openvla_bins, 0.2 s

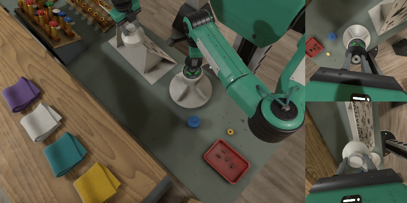R -90 -303 917, 12 38 92, 77 -61 15, 51. L 168 -171 897, 12 38 92, 1 -92 39, 29. Camera 1076, -11 -39 -92

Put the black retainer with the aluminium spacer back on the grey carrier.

128 128 128 128 128 128 96 128 128 135 128 128 128 44
